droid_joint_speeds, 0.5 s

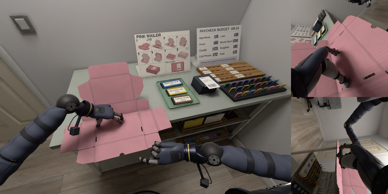R joints -1 69 -46 139 77 -9 -83, 316 -87 814, 63 43 -64, -25 90 35, 0, tips 33 78 95, 29 110 122, 5 40 64, -10 37 59, -22 38 54. L joints 44 39 -49 105 76 -70 -42, 493 96 813, 16 -2 -99, -4 100 -2, 96, tips 14 13 122, 23 -106 124, 6 -105 124, -10 -40 66, -22 -39 60. Torso joints 615. Base. Head -12 45. Camera 127 -16 1330, 70 -14 -70, -20 -98 0

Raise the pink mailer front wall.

[-0.03, -0.03, -0.01, 0.00, -0.12, 0.01, 0.05, 1.00, 0.000, 0.000, 0.000, 0.000, 0.000, 0.000, 0.000, 0.000, 0.000, 0.000, 0.000, 0.000, 0.000, 0.000, 0.000, 0.00, 0.00, 0.00, 0.00, 0.00, 0.00, 0.00, 0.00, 0.003, -0.002, -0.001, 0.000, 0.000, 0.000, 0.001, -0.002, 0.002, 0.000, 0.000, 0.000, 0.000, 0.000, 0.000, 0.000, 0.000, 0.000, 0.000, 0.00, 0.00]
